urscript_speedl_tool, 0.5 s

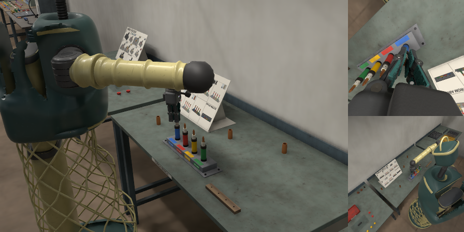R -40 803 1676, 0 100 0, 34 0 94, 8. Base. Camera 957, -2 43 90, 100 5 0

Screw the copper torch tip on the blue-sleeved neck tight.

speedl(in_tool([-0.002, 0.010, 0.000, 0.00, 0.00, 0.90]), a=5)
rq_move(255)
set_base([0.000, 0.000, 0.000])
